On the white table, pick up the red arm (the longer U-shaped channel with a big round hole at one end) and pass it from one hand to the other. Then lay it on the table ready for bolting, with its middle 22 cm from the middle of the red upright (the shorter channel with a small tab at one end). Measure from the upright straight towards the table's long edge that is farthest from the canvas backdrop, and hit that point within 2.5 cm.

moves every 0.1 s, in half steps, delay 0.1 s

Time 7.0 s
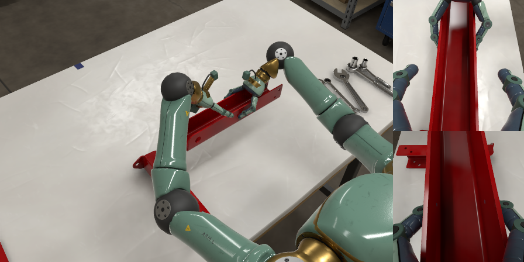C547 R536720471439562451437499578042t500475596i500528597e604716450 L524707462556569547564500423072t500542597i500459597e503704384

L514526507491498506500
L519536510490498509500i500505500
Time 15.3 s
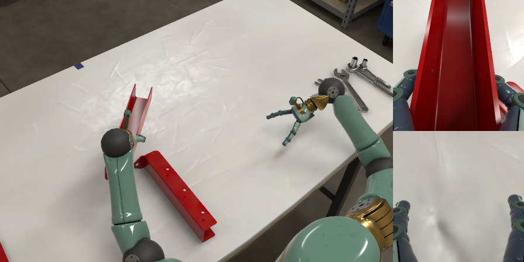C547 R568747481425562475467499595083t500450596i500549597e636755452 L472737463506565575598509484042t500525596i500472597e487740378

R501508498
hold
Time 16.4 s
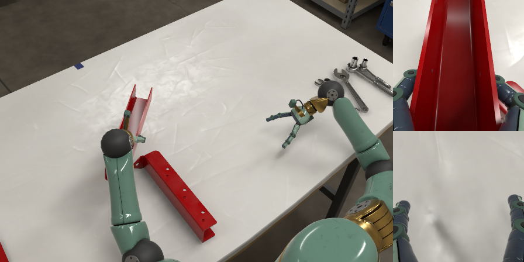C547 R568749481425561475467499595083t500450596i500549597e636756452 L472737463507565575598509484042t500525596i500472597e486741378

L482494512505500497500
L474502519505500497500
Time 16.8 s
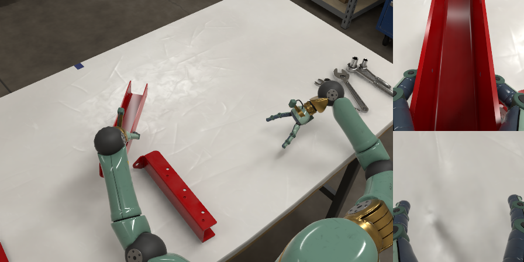C547 R568749481425561475467499595083t500450596i500549597e636756452 L467738466508563577598507484042t500525596i500472596e488739381

L487548507
L496556499
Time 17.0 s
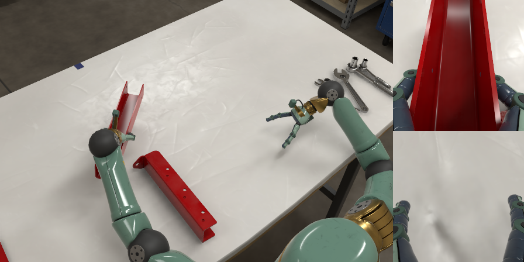C547 R568749481425561475467499595083t500450596i500549597e636756452 L465743469509562578598507483042t500525596i500472596e489738383

L499554496
L499542496
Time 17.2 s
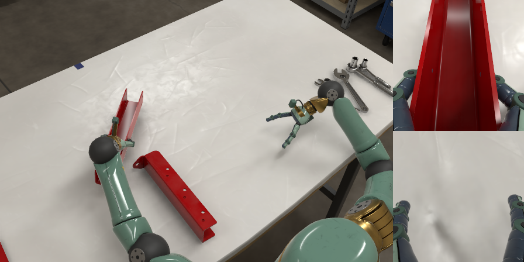C547 R568749481425561475467499595083t500450596i500549597e636757452 L464750469509562578598507483042t500525596i500472597e489742382

L501530496t500471489i500541480
L503518495t500489498i500516497
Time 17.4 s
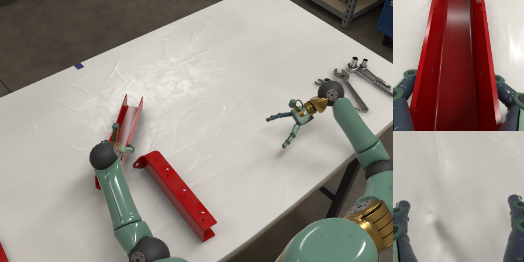C547 R568749481425561475467499595083t500450596i500549597e636757452 L464755469509562578598507483042t500525596i500472597e490745382

L501508496t500501500i500499500
L501500496t500503500i500497500
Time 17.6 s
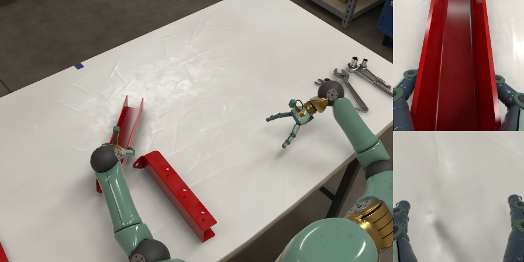C547 R568749481425561475467499595083t500450596i500549597e636756452 L464757469509562578598507483044t500526596i500471597e490746381

Lt500505500i500496500
Lt500512500i500491500
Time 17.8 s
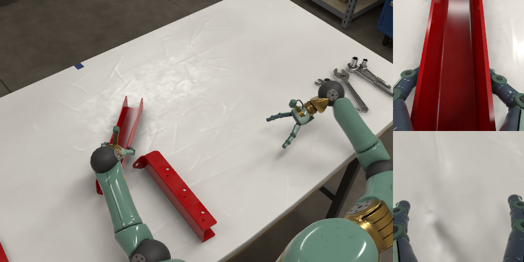C547 R568749481425561475467499595083t500450596i500549597e636756452 L464756469509562578598507483050t500528596i500468597e490746381

L501502496t500510500
R499498496 Lt500506500i500497500
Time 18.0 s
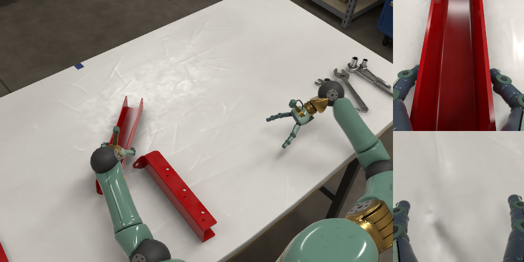C547 R568749481425561475467499595083t500450596i500549597e636757452 L464756469509562578598507483060t500535596i500464597e490746381

Lt500501500
L501498494
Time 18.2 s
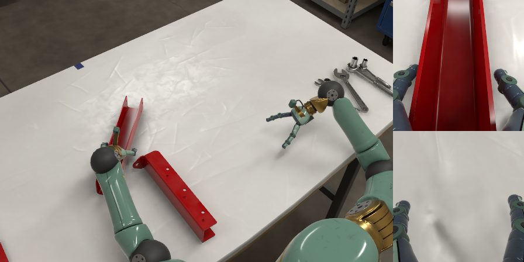C547 R568749481425561475467499595083t500450596i500549597e636757452 L464757469509562578598507483065t500538596i500462597e490746381

L500490492
L499478486t500505500i500495500
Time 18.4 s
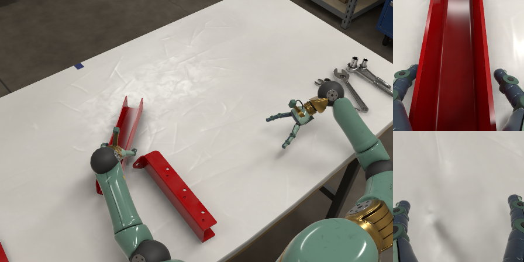C547 R568749481425561475467499595083t500450596i500549597e636757452 L464757469509562578598507483064t500538596i500462597e490747381

L499462478t500512500i500488500
L498448467
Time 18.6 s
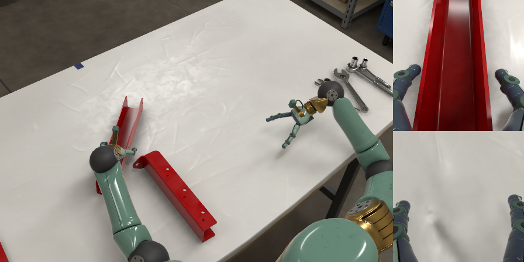C547 R568749481425561475467499595083t500450596i500549597e636757452 L464754467509562578598507484070t500541596i500459597e489746380

L505440453i500494500
L514436439e477502464
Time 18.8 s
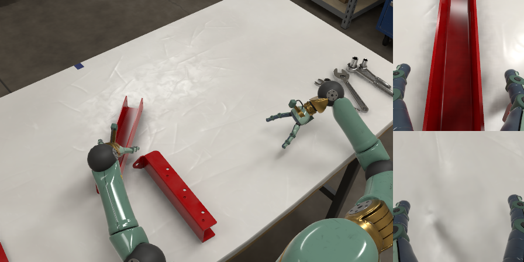C547 R568749481425561475467499595083t500450596i500549597e636757452 L464748464509562578598507484083t500549596i500451597e487745378

L521434425
L525434418
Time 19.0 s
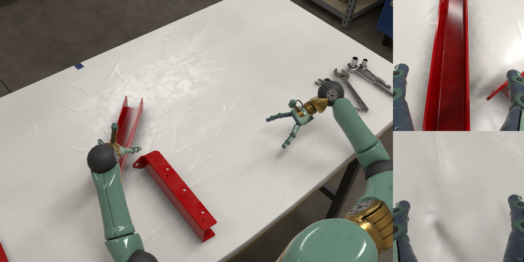C547 R568749481425561475467499595083t500450596i500549597e636757452 L466741457509562578598507484083t500550596i500450597e485745374

L529434415
L529440417
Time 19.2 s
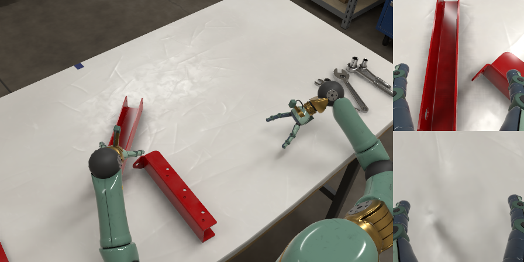C547 R568749481425561475467499595083t500450596i500549597e636757452 L469734448509562578598507484083t500550596i500450597e482745368

L522450431
L517464451
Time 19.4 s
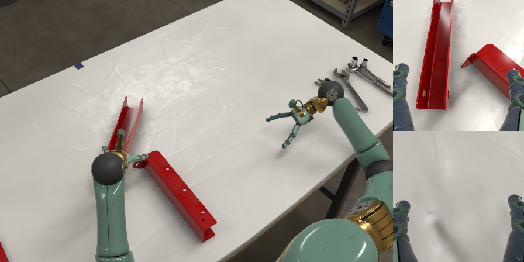C547 R568749481425561475467499595083t500450596i500549597e636757452 L472728440509562578598507484083t500550596i500451597e479745362

L508480475
L504492491
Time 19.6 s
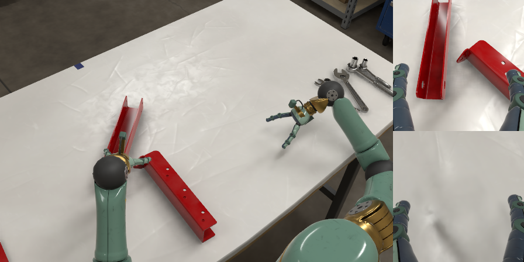C547 R568749481425561475467499595083t500450596i500549597e636757452 L473725436509562578598507484083t500550596i500451597e478743358

hold
hold
hold
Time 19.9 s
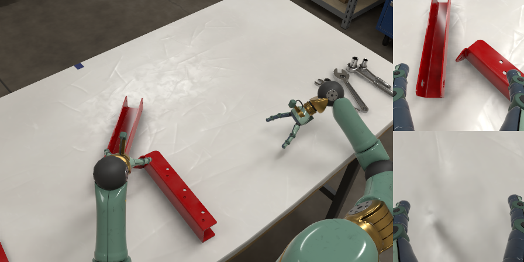C547 R568749481425561475467499595083t500450596i500549597e636757452 L473725436509562578598507484083t500550596i500451597e478743358

hold
hold
L500498500
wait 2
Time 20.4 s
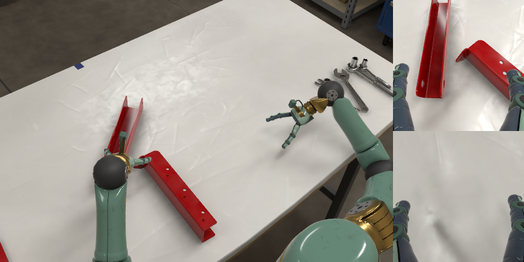C547 R568749481425561475467499595083t500450596i500549597e636757452 L473725436509562578598507483083t500550596i500451597e478743359

hold
hold
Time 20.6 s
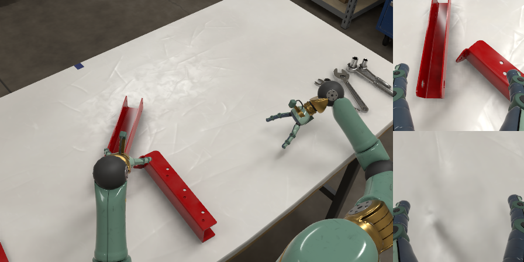C547 R568749481425561475467499595083t500450596i500549597e636757452 L473725436509562578598507483083t500550596i500451597e478743359

hold
hold
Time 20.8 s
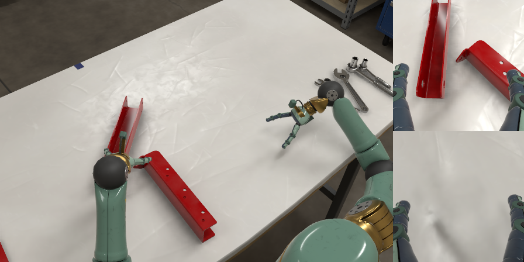C547 R568749481425561475467499595083t500450596i500549597e636757452 L473725436509562578598507483083t500550596i500451597e478743359

hold
hold
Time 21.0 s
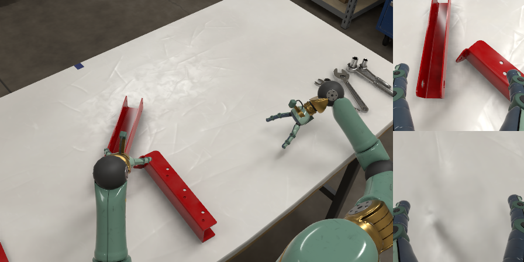C547 R568749481425561475467499595083t500450596i500549597e636757452 L473725436509562578598507483083t500550596i500451597e478743359

hold
hold
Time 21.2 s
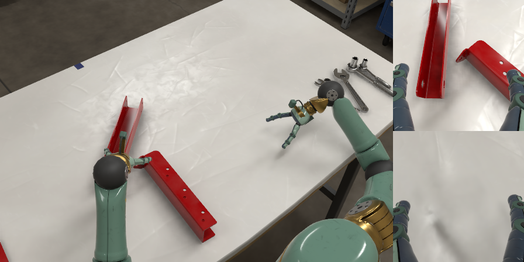C547 R568749481425561475467499595083t500450596i500549597e636757452 L473725436509562578598507483083t500550596i500451597e478743359

done
